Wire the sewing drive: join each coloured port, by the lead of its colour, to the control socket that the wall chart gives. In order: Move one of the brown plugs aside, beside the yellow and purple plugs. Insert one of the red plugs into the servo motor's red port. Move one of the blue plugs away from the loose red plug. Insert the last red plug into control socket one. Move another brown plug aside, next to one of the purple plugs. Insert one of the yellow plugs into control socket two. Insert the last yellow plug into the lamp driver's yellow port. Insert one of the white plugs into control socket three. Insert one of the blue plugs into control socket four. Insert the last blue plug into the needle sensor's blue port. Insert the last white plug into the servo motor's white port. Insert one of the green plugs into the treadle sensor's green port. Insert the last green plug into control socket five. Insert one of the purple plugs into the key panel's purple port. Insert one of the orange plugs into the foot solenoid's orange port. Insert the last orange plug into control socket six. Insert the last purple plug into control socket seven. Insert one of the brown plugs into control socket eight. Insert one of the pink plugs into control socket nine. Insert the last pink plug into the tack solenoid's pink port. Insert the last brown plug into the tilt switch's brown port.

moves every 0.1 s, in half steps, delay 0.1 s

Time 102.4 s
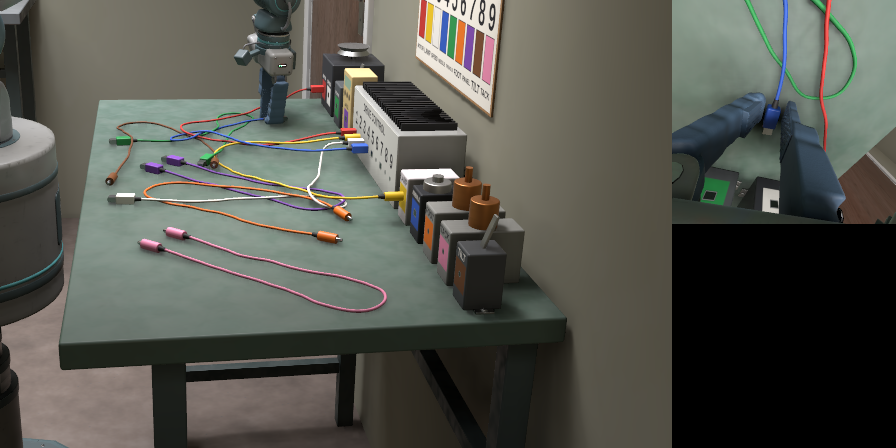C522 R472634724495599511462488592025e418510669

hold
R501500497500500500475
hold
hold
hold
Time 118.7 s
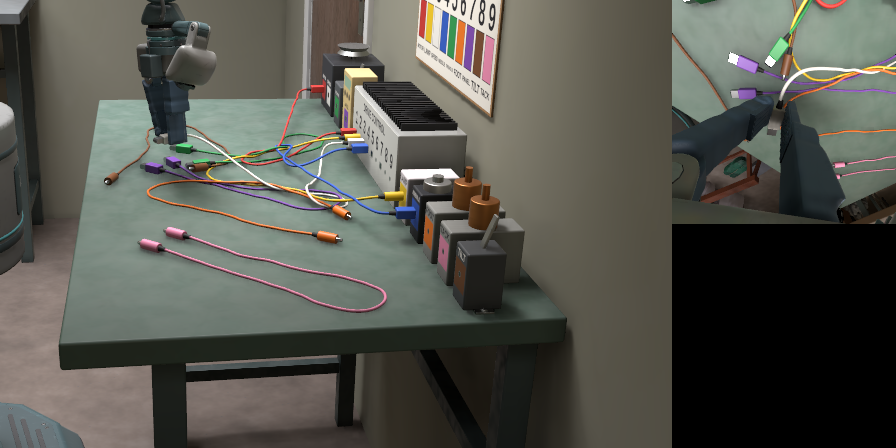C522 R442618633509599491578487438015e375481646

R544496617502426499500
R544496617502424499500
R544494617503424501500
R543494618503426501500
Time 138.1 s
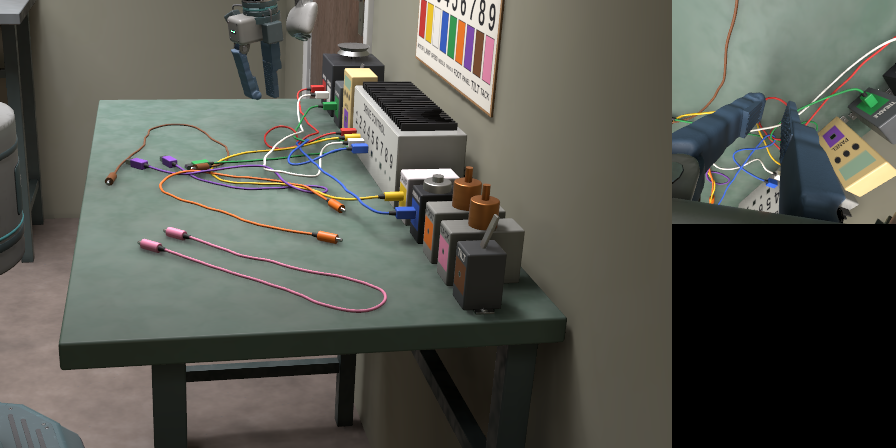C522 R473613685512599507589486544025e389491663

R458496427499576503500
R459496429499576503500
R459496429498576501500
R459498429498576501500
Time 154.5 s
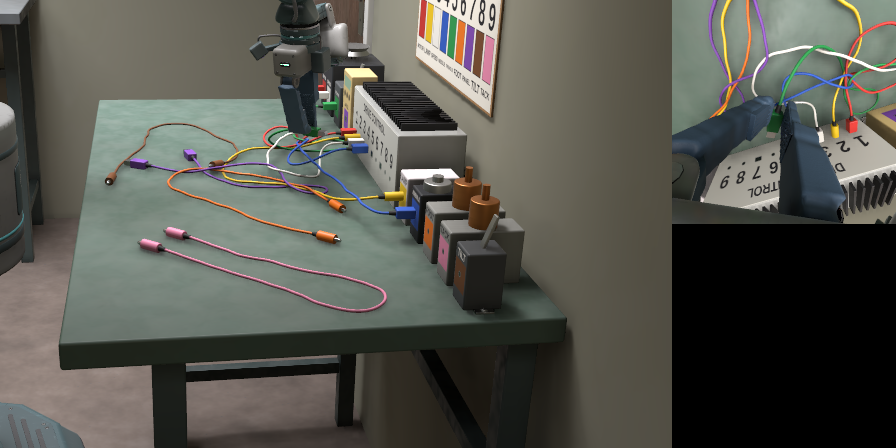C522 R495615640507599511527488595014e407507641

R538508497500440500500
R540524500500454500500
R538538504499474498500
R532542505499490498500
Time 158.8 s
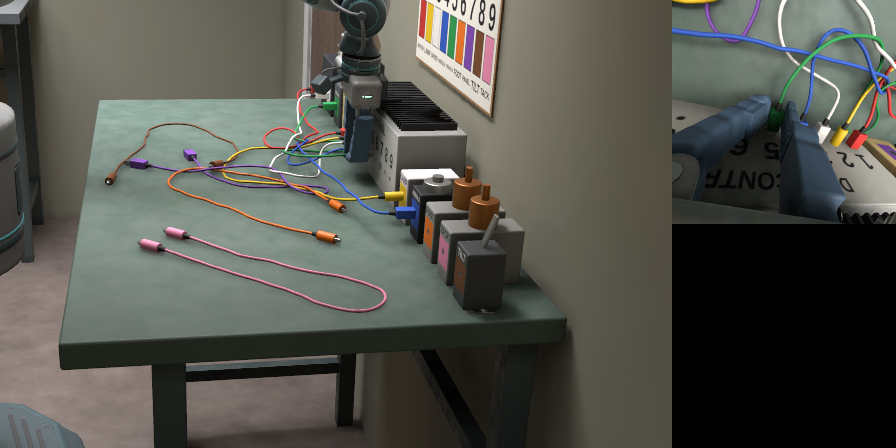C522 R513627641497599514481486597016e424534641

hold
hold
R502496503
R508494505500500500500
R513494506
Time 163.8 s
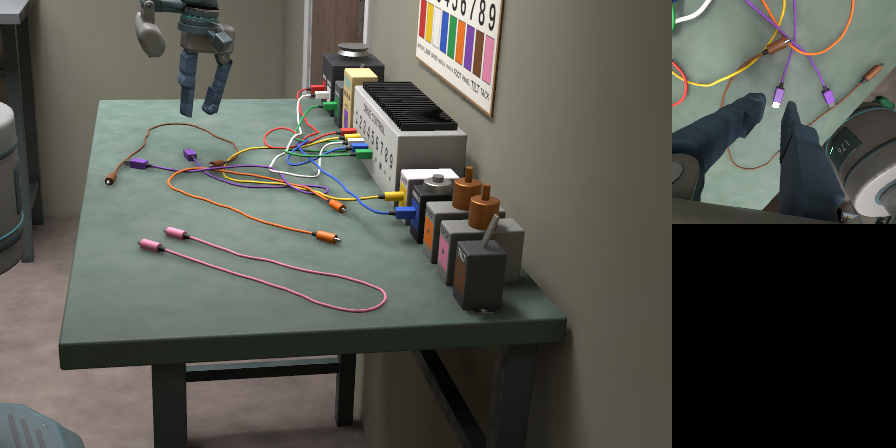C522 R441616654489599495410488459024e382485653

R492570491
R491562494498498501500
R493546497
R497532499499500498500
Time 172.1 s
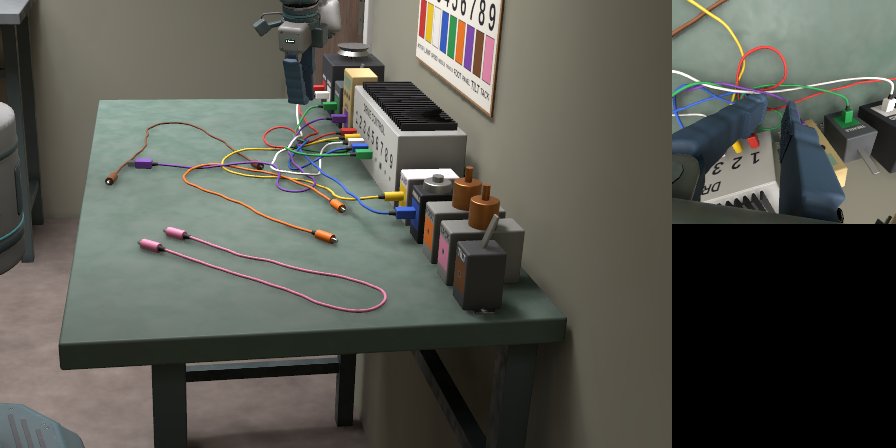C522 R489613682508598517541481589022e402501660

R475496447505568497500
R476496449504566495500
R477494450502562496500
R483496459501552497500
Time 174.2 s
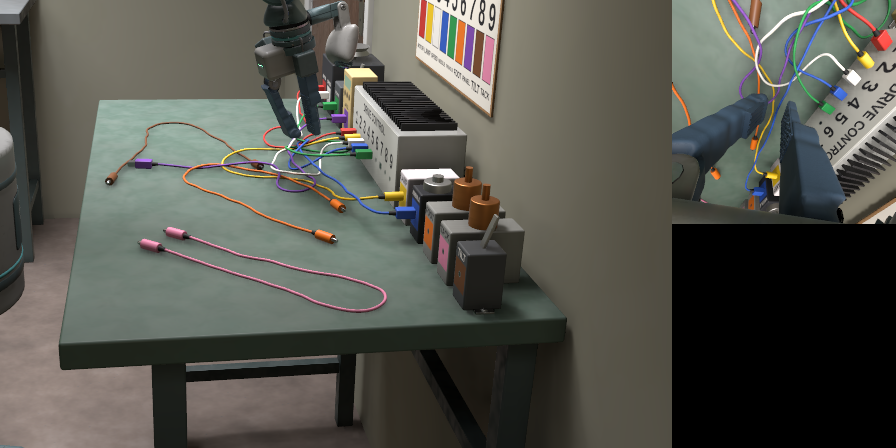C522 R497613621521597511587476544022e407493605

B491446500
R498498504499500498500 B493455500
R497496502 B494465500
B496477500
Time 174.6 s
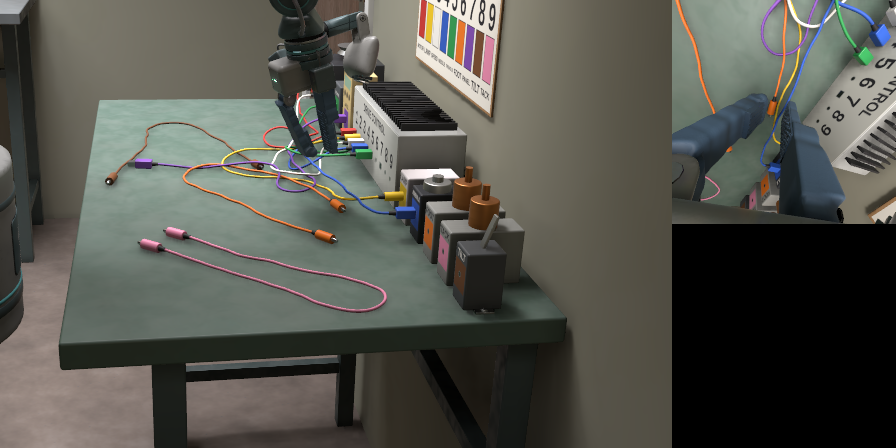C522 R503613600521597511587476544022e413493586

B498489500
hold
hold
hold
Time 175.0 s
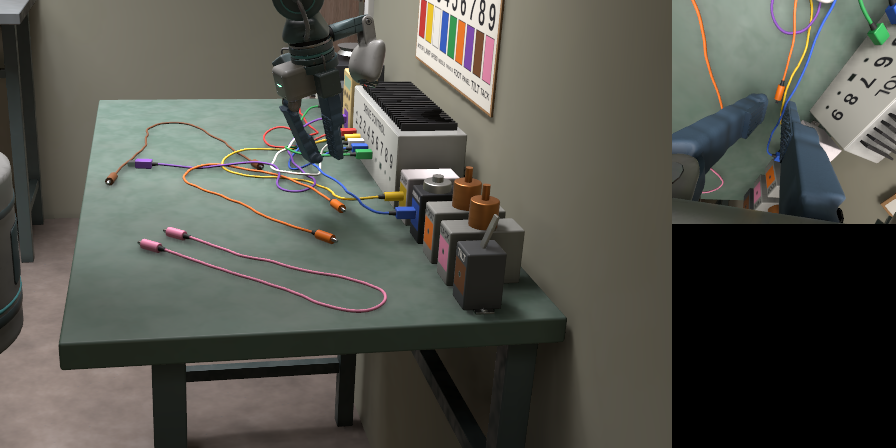C522 R504613596522597511587476544022e413493584

R498498497
hold
hold
hold
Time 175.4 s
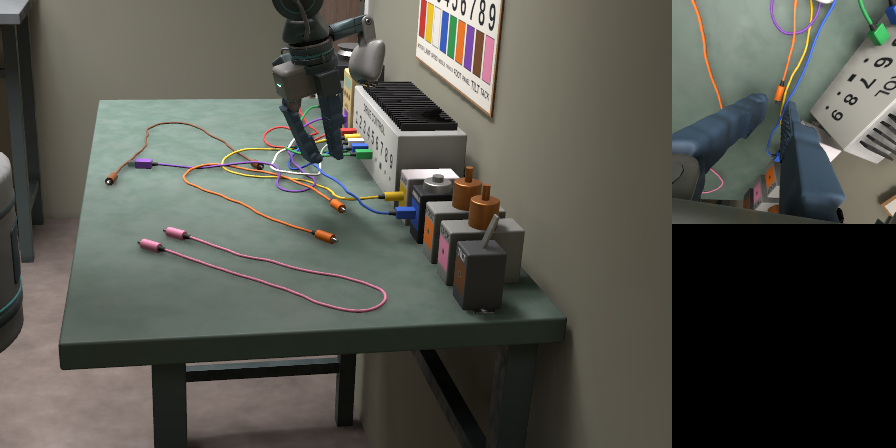C522 R504613596522597511587476544022e413493584

R498514497499500503500
R499532491497500507500
R500552488495500508500
R500560488495500508500
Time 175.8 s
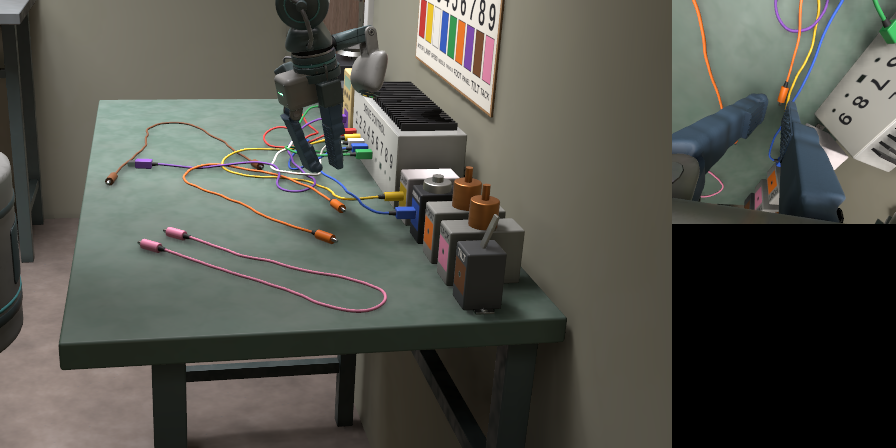C522 R504619595518598509587480544022e418496584

R498556494
R500544500
R505526504
R513512508
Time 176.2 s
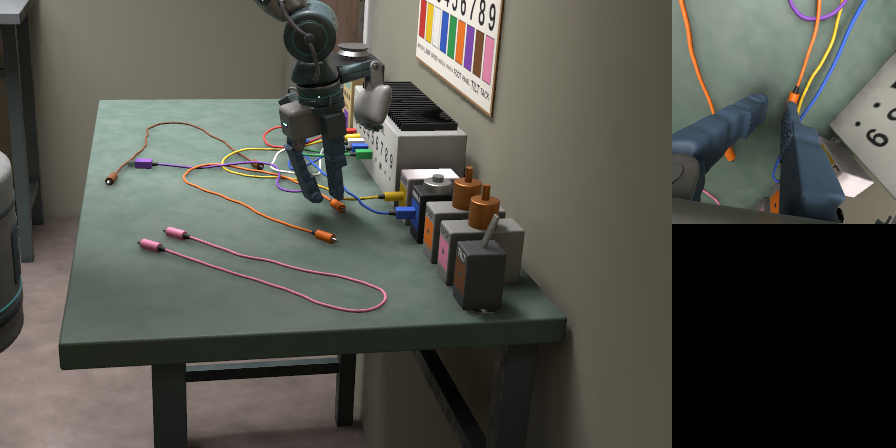C522 R505629594516598508588482544022e423502584

R520504513
R521502515501500497500
R513504516503500493500
R504510517505500490500
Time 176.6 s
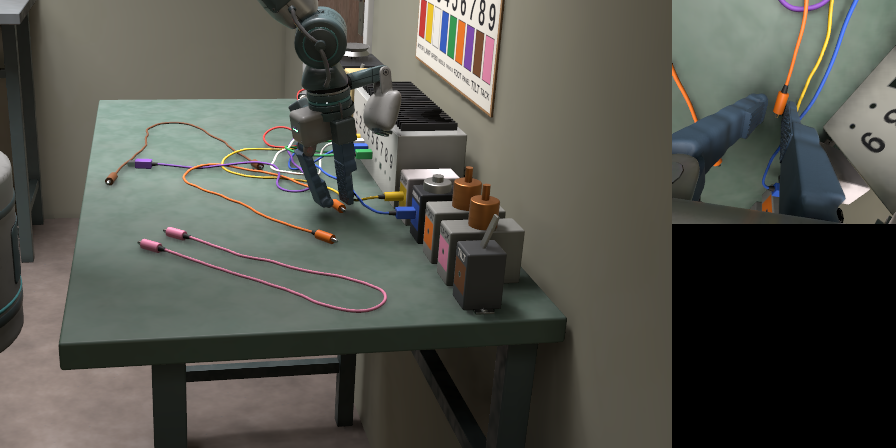C522 R509631597518598509588480544022e426504585

R494512516503500491500
R488512515
R489508512
R493506507
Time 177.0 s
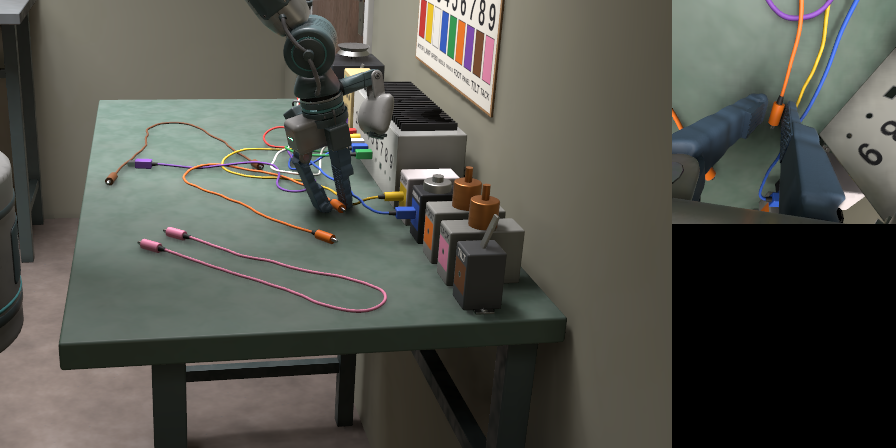C522 R508634600522597510587476544022e425504586

R495502503
R497502502502500499479
R497502502
R497502502500500500500
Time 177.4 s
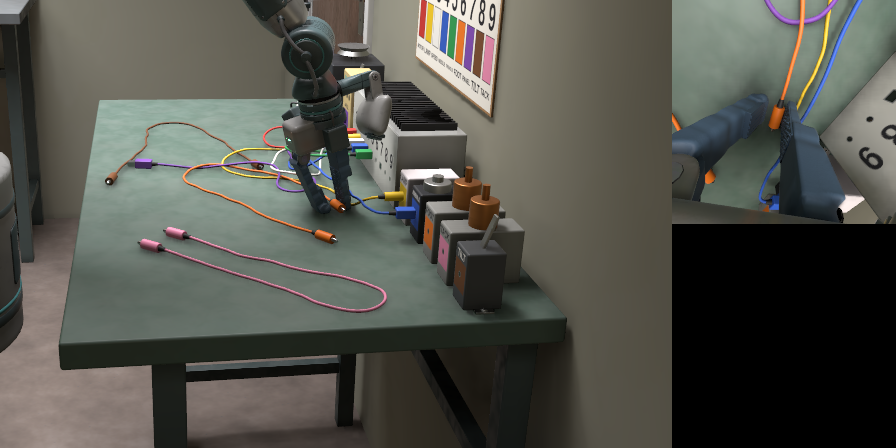C522 R508634600522597511587476544019e425504586

hold
hold
hold
hold
hold
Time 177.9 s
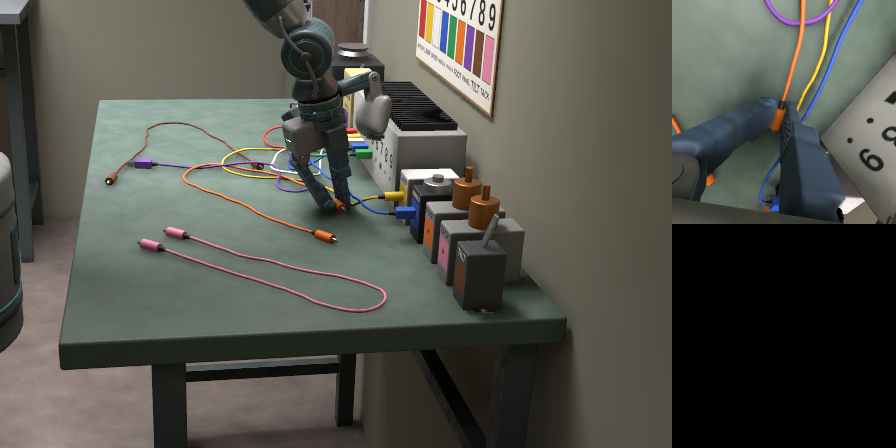C522 R508634600522597511587476544011e425504586

R496490500
R496478500
R493458500
R491442497500498500500
R494436483498488501500
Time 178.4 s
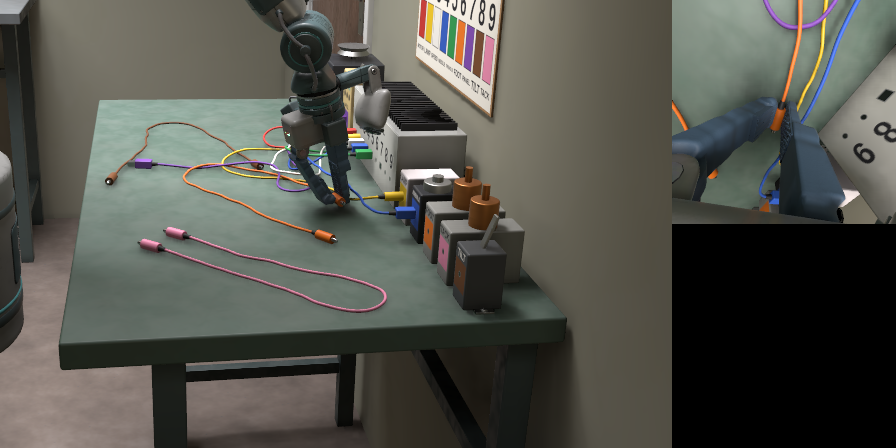C522 R507630600522597511587476544011e423502586

R497442466498474504500
R508460442497456507500
R517476423494442506500
R522488409494432506500
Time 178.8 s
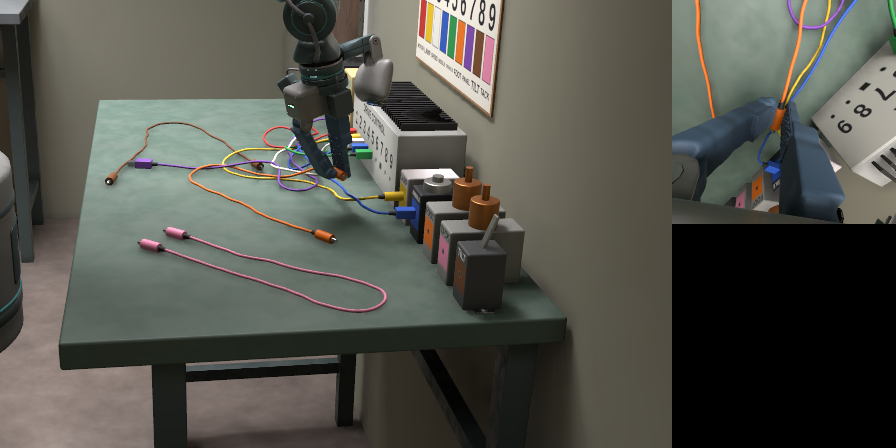C522 R508619591516598513574479564011e421499579

R523490407492428505500
R524490404491426504500
R524490404489428502500
R525490405489428502500
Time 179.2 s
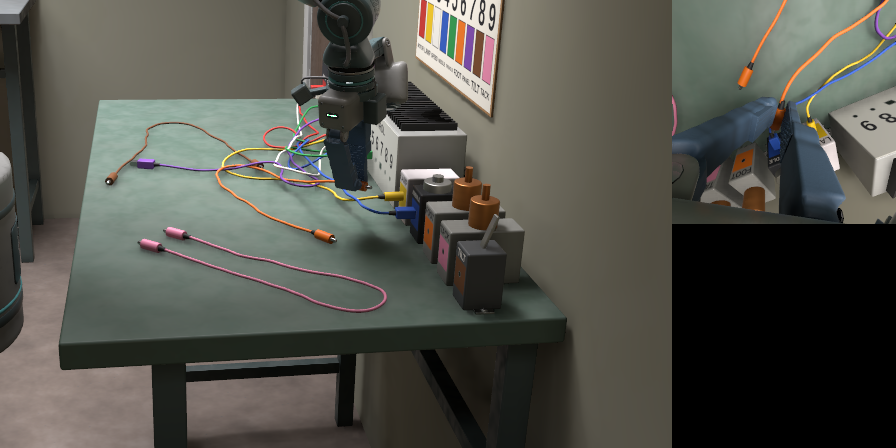C522 R513617571505599514533485593011e428507570

R526496412489432502500
R531510430490444499500
R535524451492460498500
R534536478494478499500
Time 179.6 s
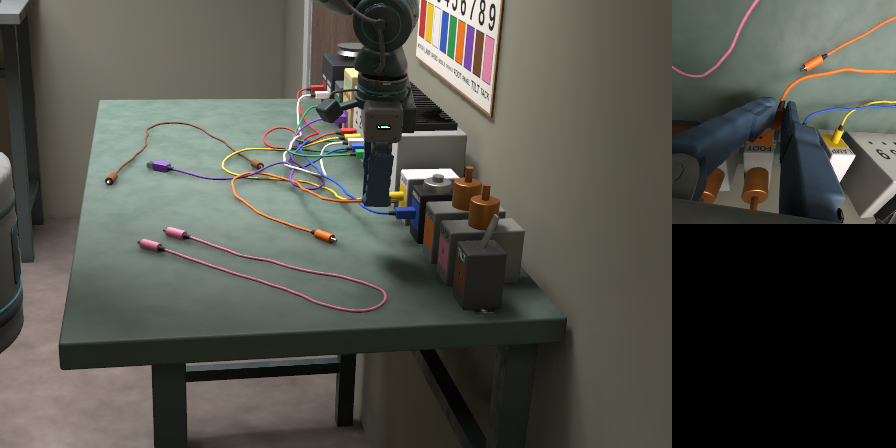C522 R520618554499600508489492599011e435517564

R528540496497490499500
R519530504
R509514503
hold
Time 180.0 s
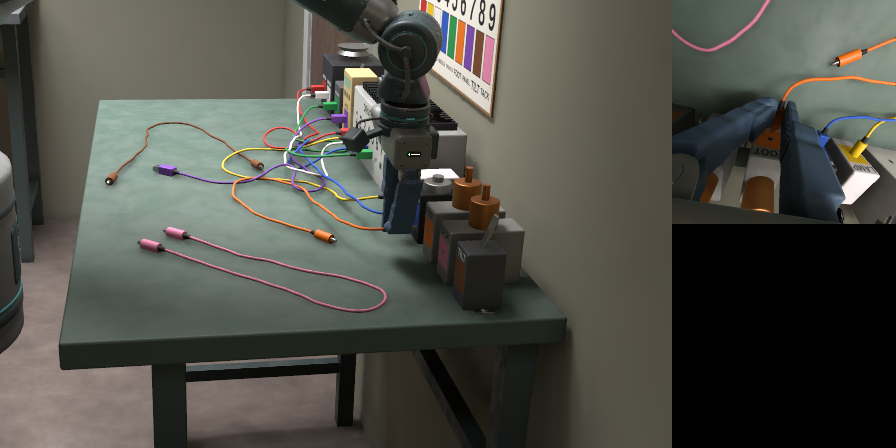C522 R525625552498600507482493598011e439524564

hold
hold
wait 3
R504498502
R510498505
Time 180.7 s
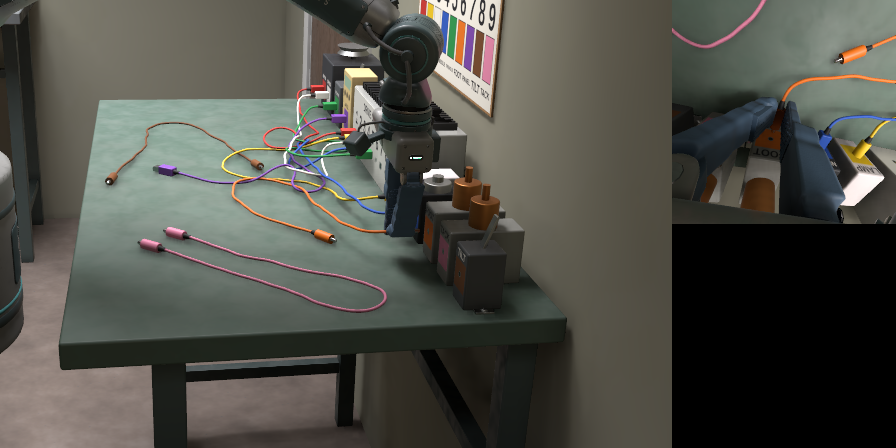C522 R526626553499600507482493598011e439525564

R515498505
R514498503
R511496502502498499500
R510496505
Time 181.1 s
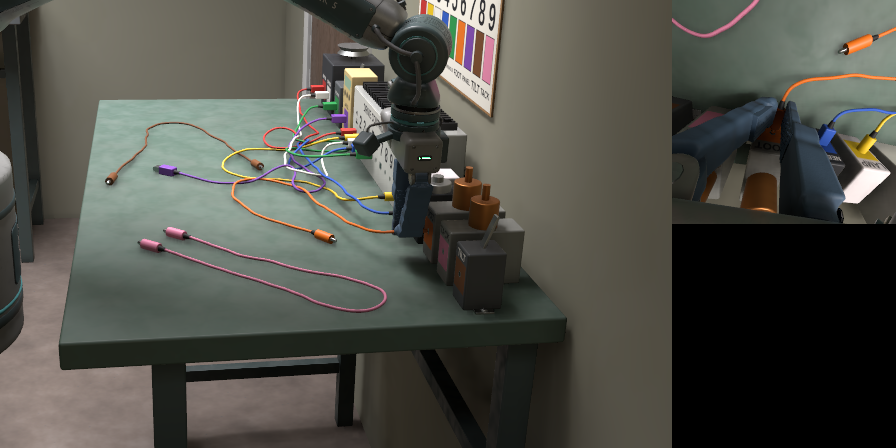C522 R529626553498600507482493598011e441529564

R512494504
R516494506
R520494506
R522494505
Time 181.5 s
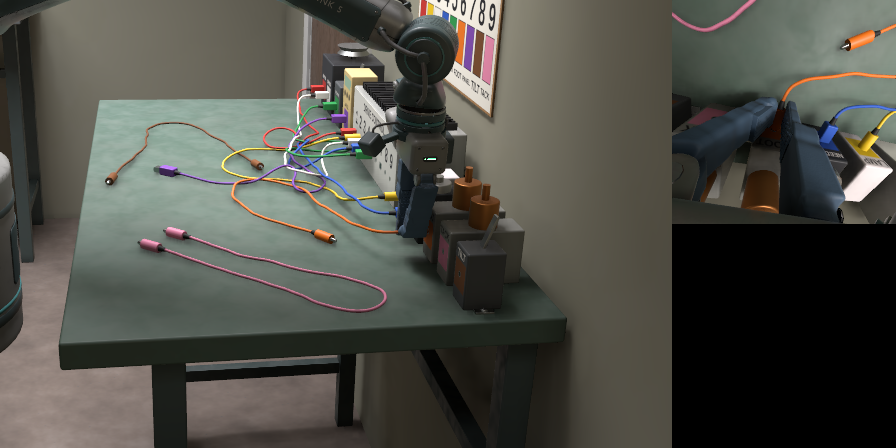C522 R530626553497600507482492598011e443533564

hold
R512494504
R504496502
R497496502
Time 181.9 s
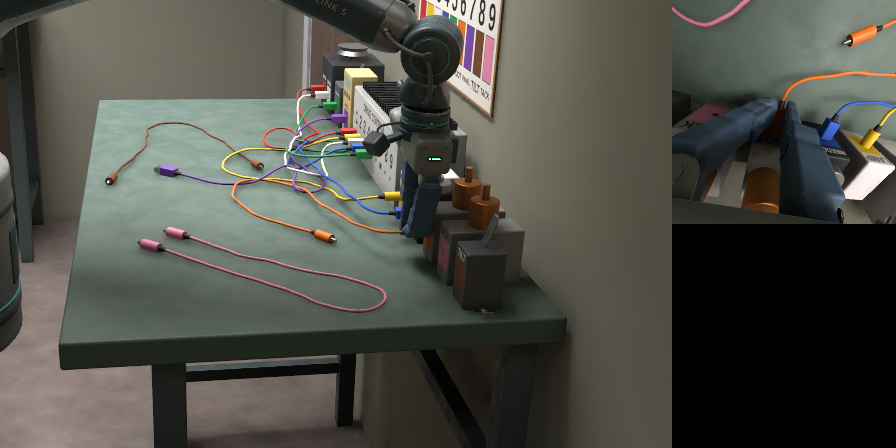C522 R531626553497600507482492598011e443533564

R494496502
hold
hold
R495496503500500500511
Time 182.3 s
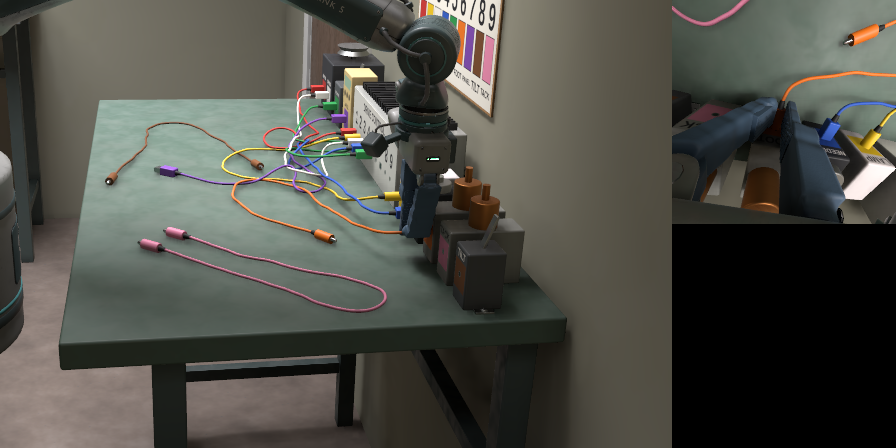C522 R531626553499600507482493598011e442531564

hold
hold
hold
R497496499
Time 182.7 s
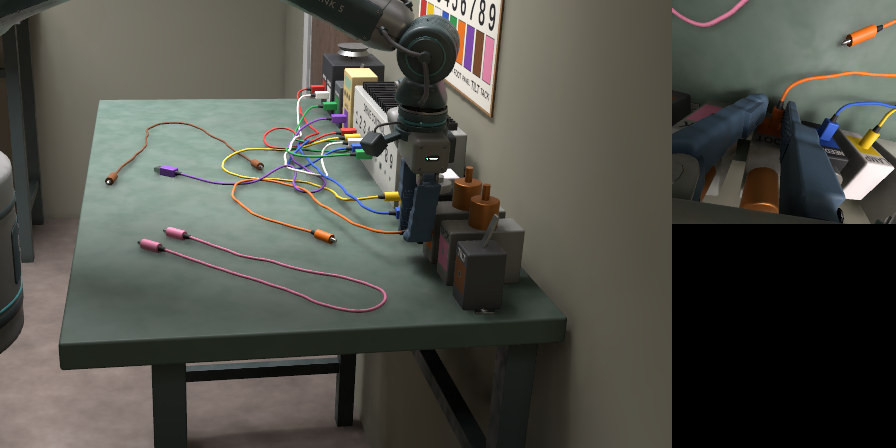C522 R531626554499600507482493598022e442531564

R493486500
R487472499
R483456499
R477450498
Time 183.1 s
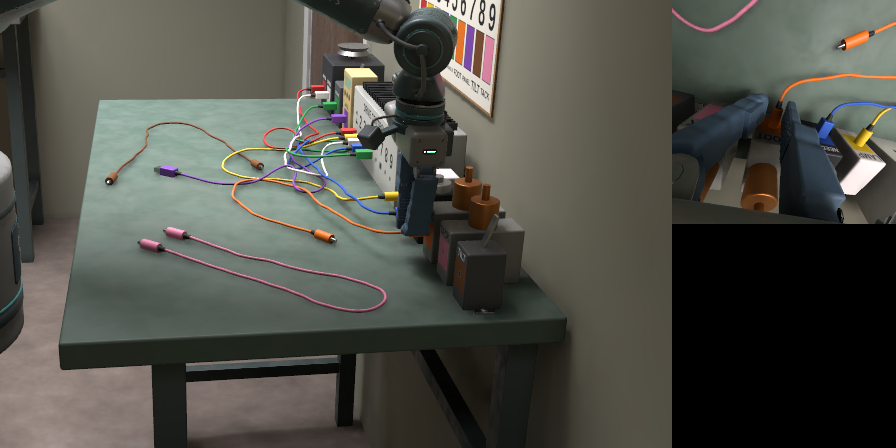C522 R529622553499600507482493598022e440527564

R458454498502508499500
R442462499503518501500
R432472508507536500500
R432484520510552501500
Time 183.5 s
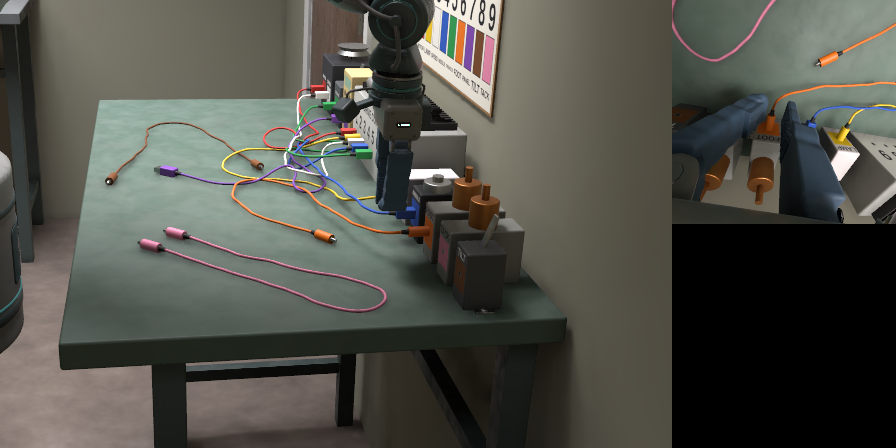C522 R519614554500600510495490599022e432513564

R433492529512564500500
R436494534513570499500
R438494533514572496500
R443492530513566494500
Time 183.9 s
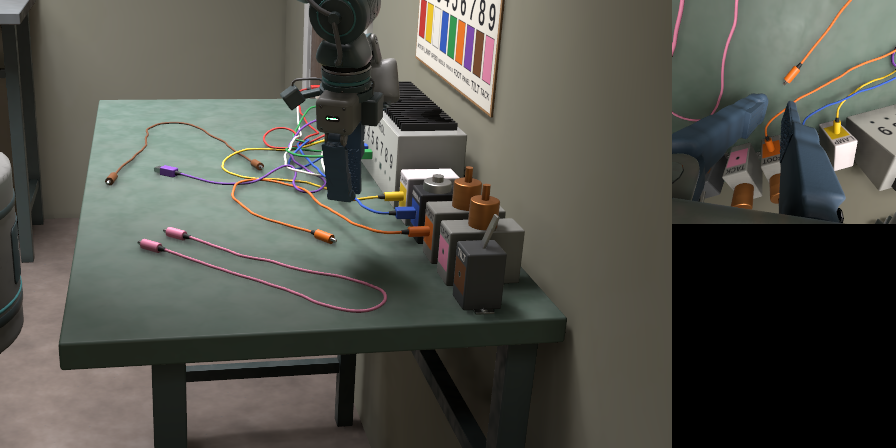C522 R506613560509598517542481589022e420500565

R456494521509550496500
R471496514506532498500
R485498507503516498500
hold
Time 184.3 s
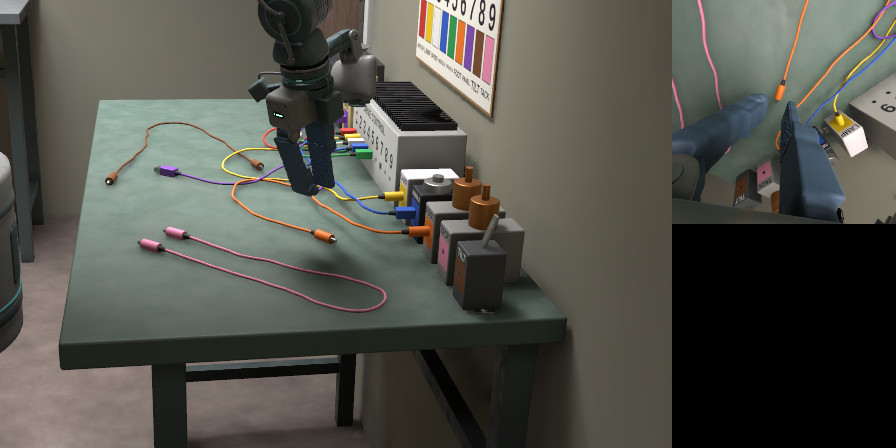C522 R499613563516597518564475573022e413493566

hold
hold
R499510506
R502526511
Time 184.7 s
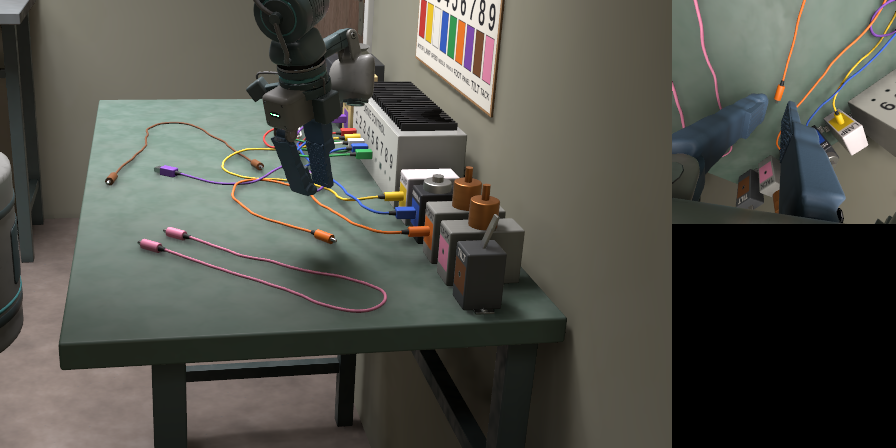C522 R500613563517597519564475573022e413493566

R505548518498502501500
R506562524
R505566523500502500500
R504560517
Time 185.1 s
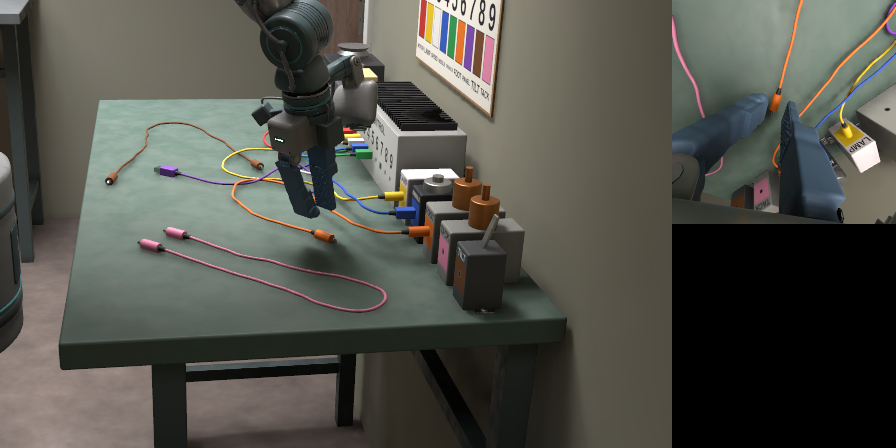C522 R501624567516597518565476572022e418498567

R501544509
R498530504
R496516500
R497510499
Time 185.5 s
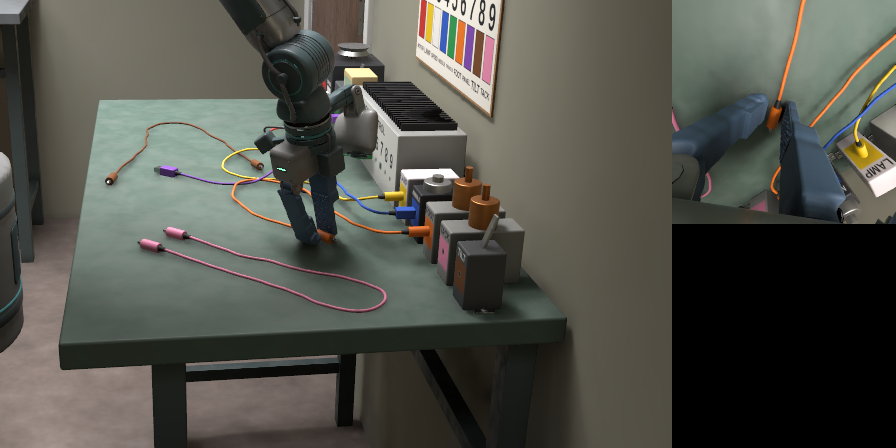C522 R501634569516597518565476572022e424503568

hold
hold
R498502501500500500479
hold
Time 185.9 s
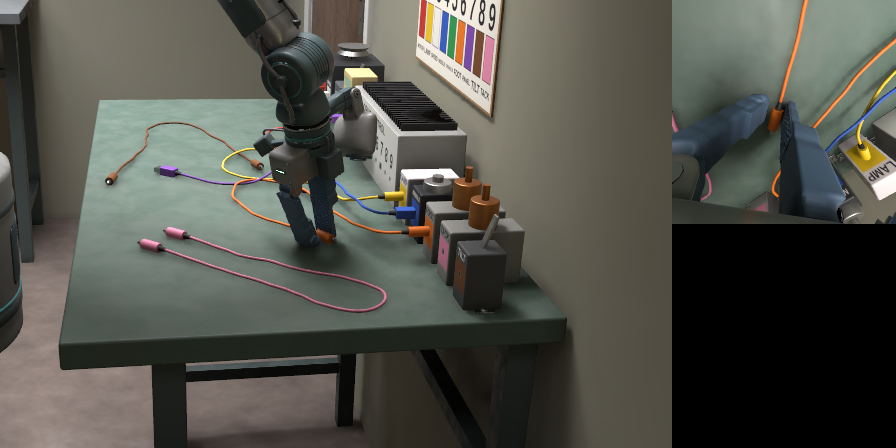C522 R501634568516597518565476572021e424503568

hold
hold
hold
hold
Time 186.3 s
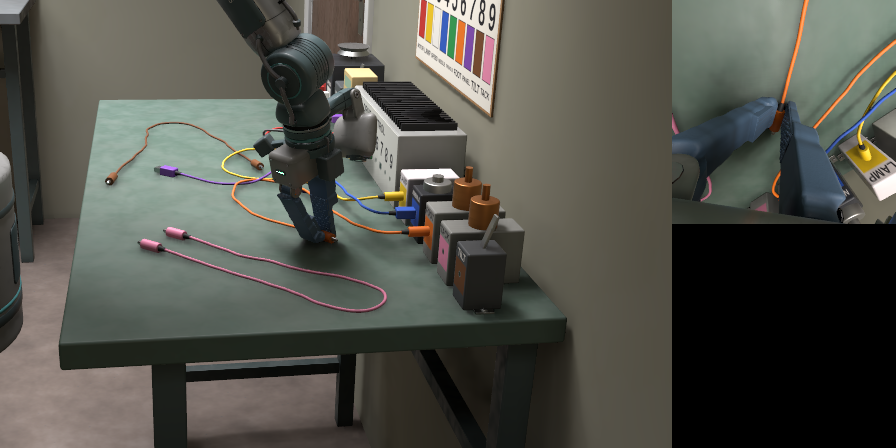C522 R501634568516597518565476572010e424503567

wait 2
R498490501
R498476501
R499450503
R498434508500498500500
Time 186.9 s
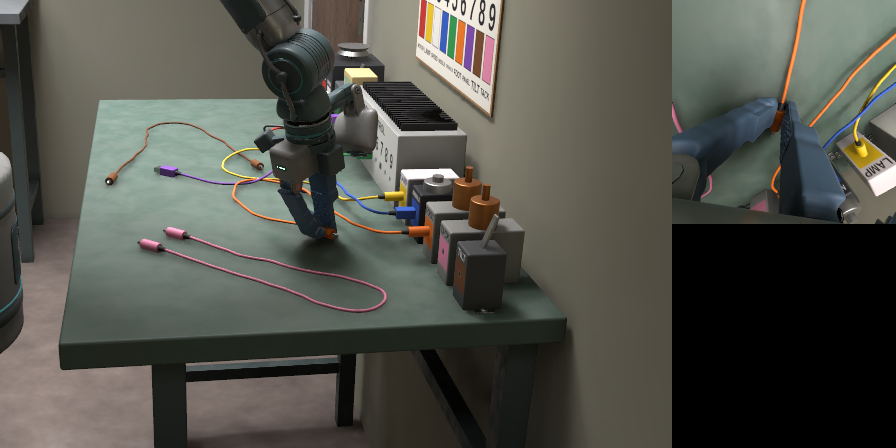C522 R502630569516597518565476572010e422501568

R498434530498488501500
R498448556497476502500
R500466585493464504500
R502480606493456504500
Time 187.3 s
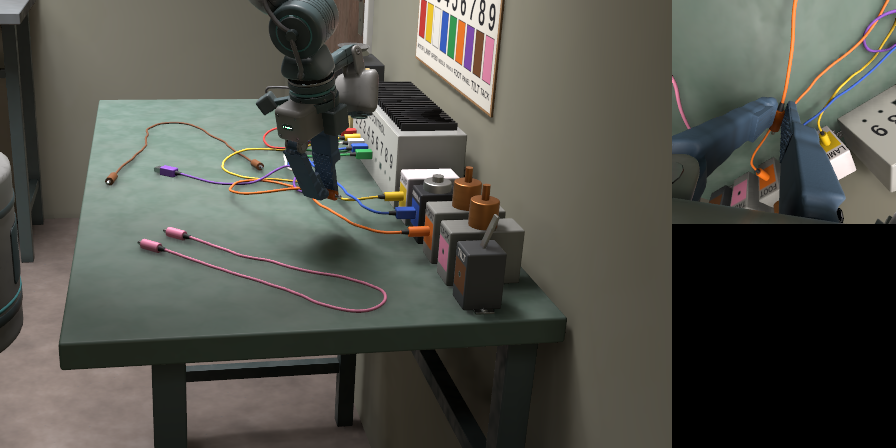C522 R502619579512598517553479582010e418497574

R505488618493450504500
R504490621492448503500
R503490619492450503500
R503490619491450501500
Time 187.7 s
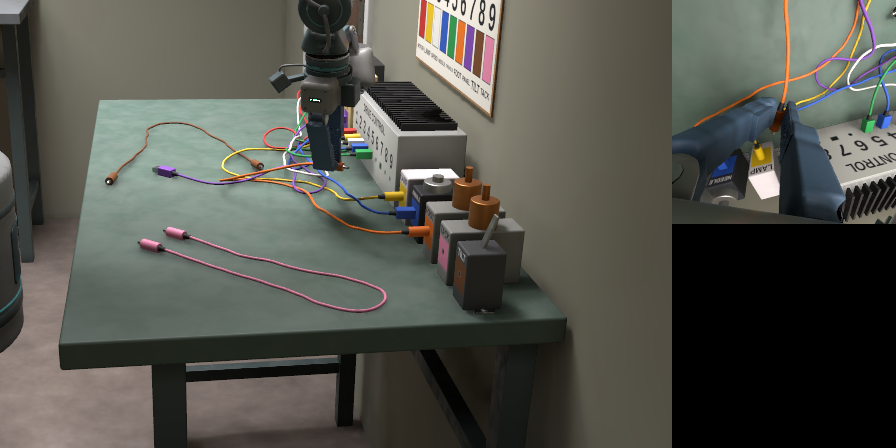C522 R503617604503599514521486597010e421500587

R504492617491452501500
R508496612493454500500
R515512590494464499500
R524528563497474499500
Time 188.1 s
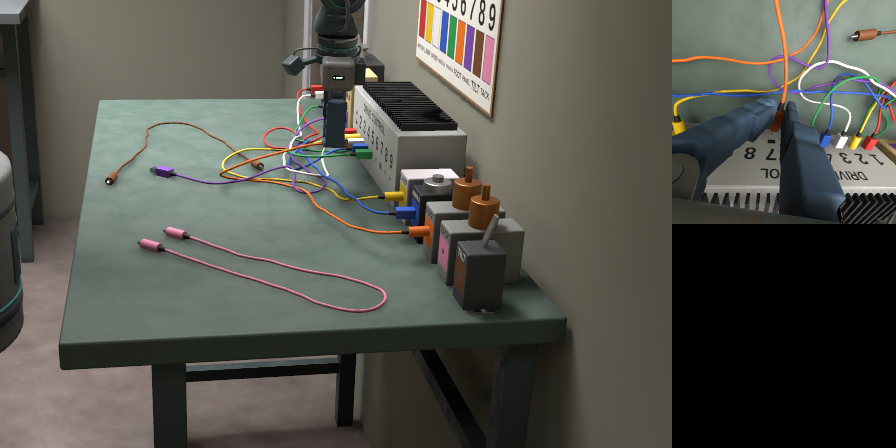C522 R505617627499600507488493599010e425506600

R527538535
R527538516502496499500
R518526505
R508512502
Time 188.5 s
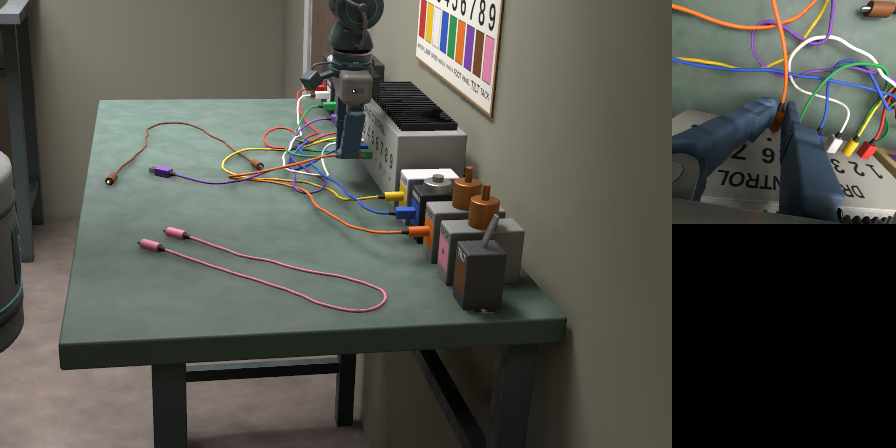C522 R510625632498600507482493598010e431515603

hold
hold
R497498499
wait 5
R504498500499498498500
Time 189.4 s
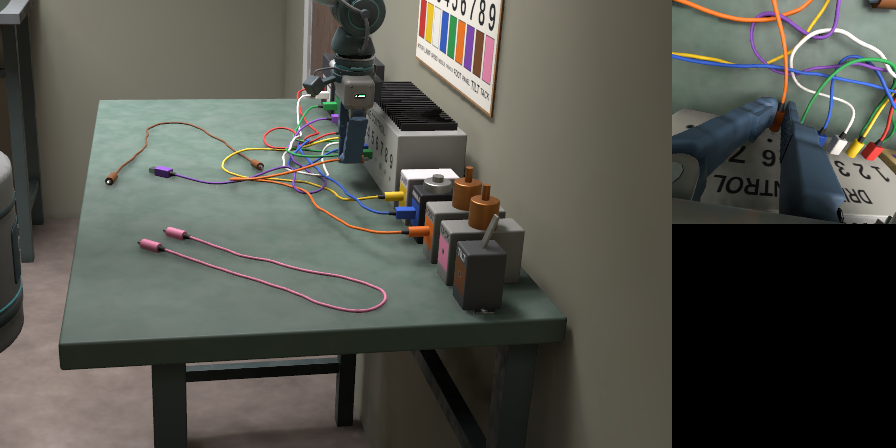C522 R511626632499600507483493598010e431515603

R512498500
R516498502497498499500
R514498503
R511498502
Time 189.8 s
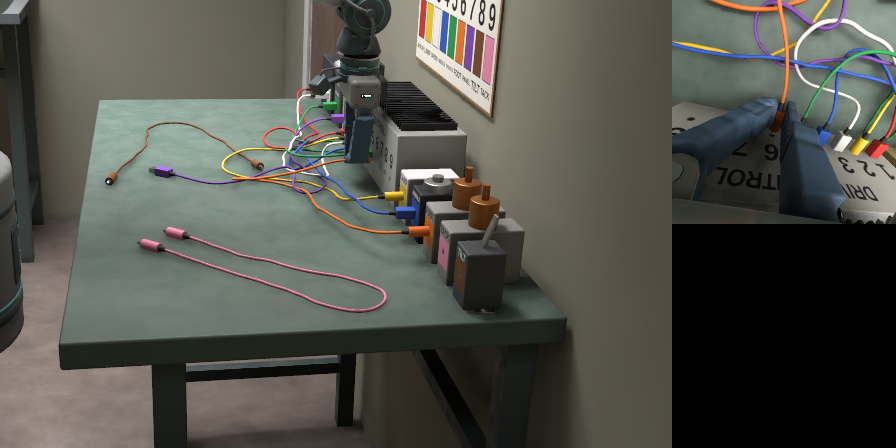C522 R514626632499600506481494598010e433518604

R511496502502500499500
R514496503
R515496505
R518494505
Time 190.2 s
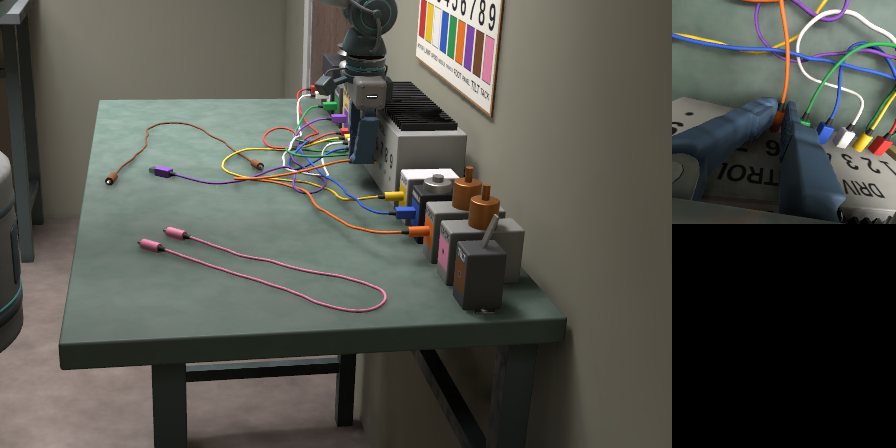C522 R516626632498600506482493598010e434520604

R518494505
R514494503
hold
R504496502
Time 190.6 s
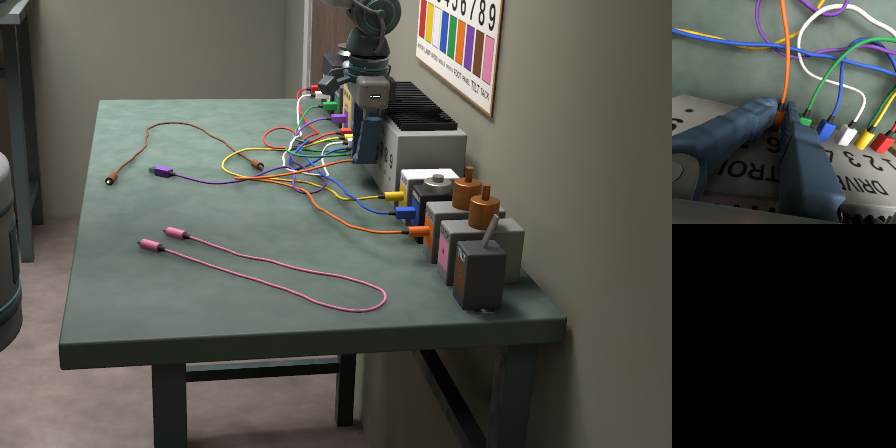C522 R516626633498600506482493598010e435522604

R496496500
R493498500
hold
hold
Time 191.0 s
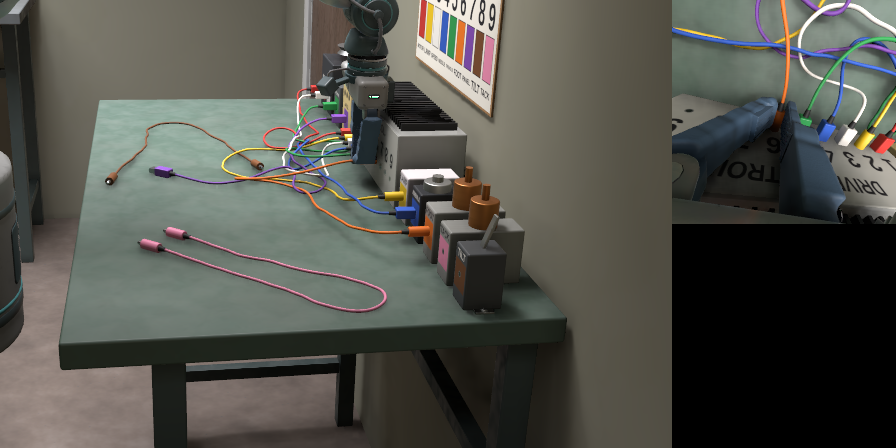C522 R516626633500600507481493598010e434520604

R494496499500500500514
hold
hold
hold
hold
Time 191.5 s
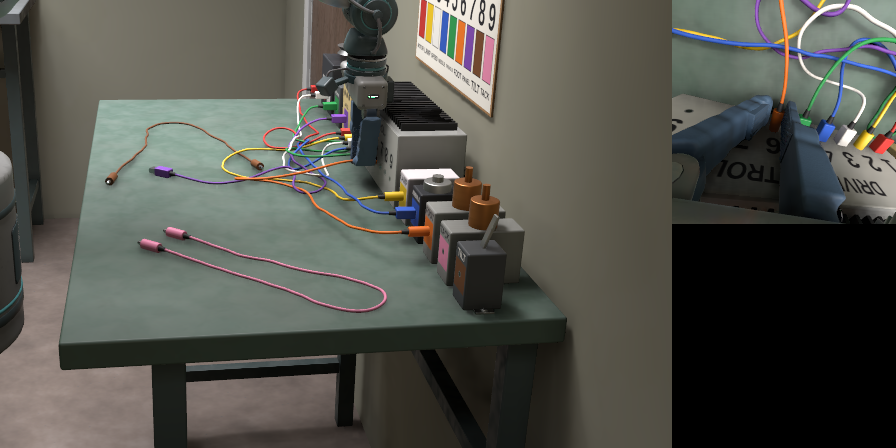C522 R516626633500600507481493598025e433519604

hold
R497496499
R496488500
R493476500
R487460499
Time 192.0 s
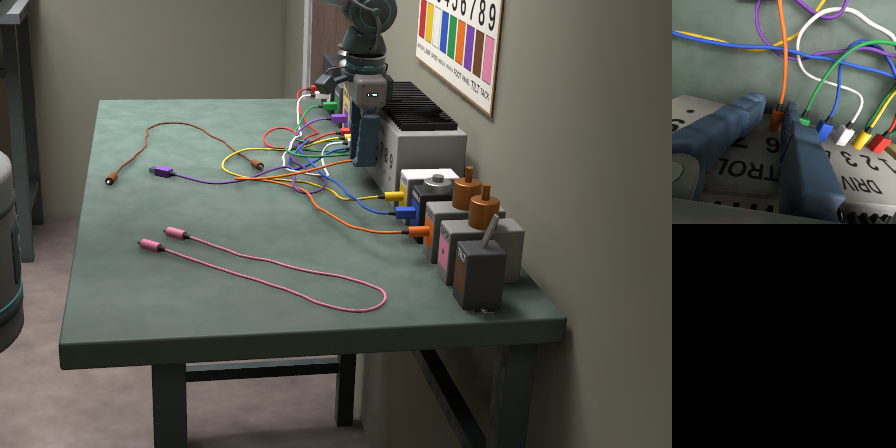C522 R515625633500600507481493598025e433519604

R479450497500498500500
R461452494500494500500
R444462494500486500500
R430474495500468500500
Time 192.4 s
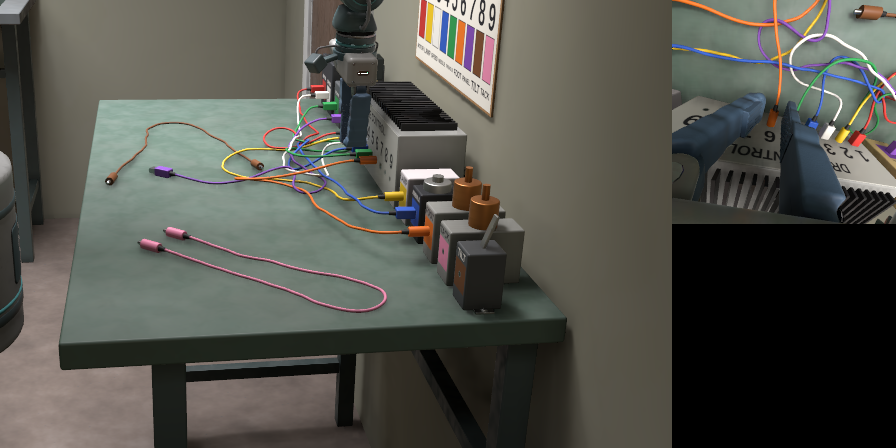C522 R510616632500600507478493597025e428512603

R424484497501450502500
R422492498501436502500
R422494501499430503500
R423496502499428503500
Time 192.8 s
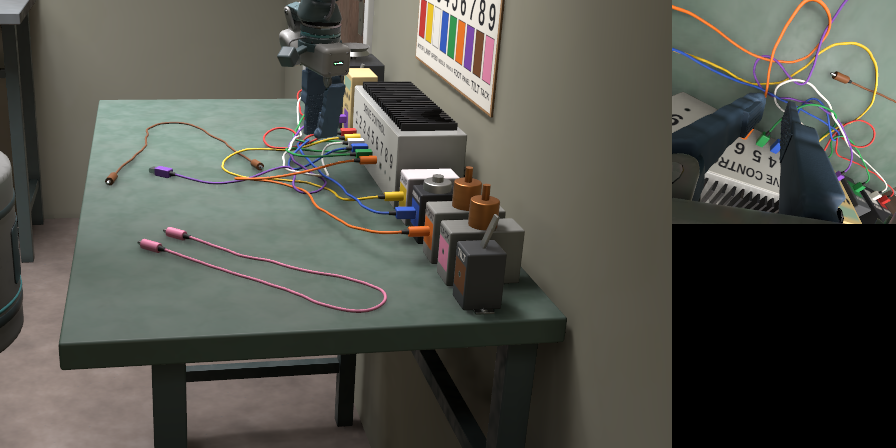C522 R492613631496600506438493578025e417499601

R422496501499426503500
R423496500501426502500
R423494500501426502500
R423496500499426503500
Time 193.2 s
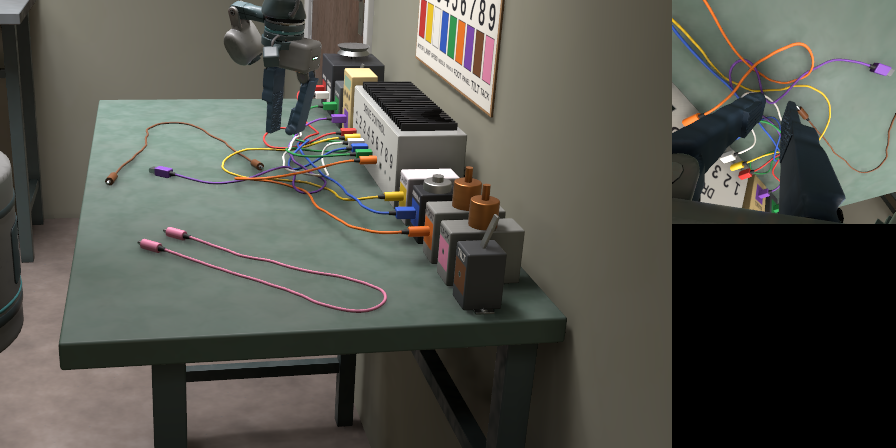C522 R477613631493600504407492536025e409492601

R423496500499426503500
R423496500499428503500
R425496498499428503500
R425496498498426504500
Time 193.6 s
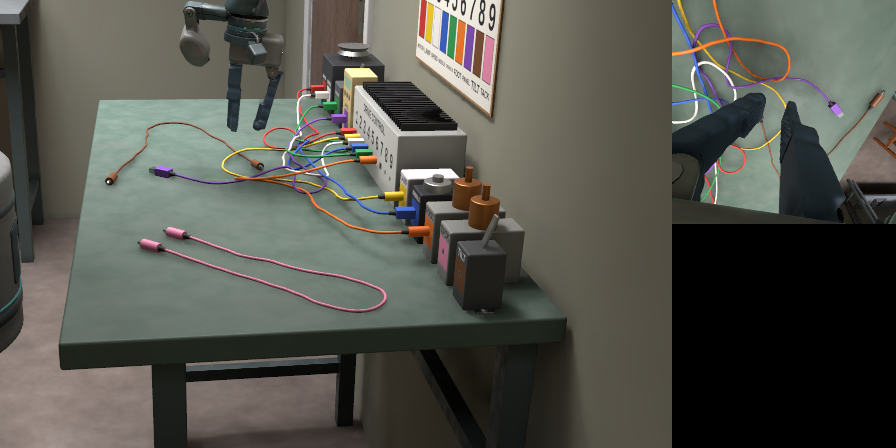C522 R461613631491600499402491483025e400487601

R425496498498426504500
R423496500499428503500
R426496500498428501500
R430496498498430501500
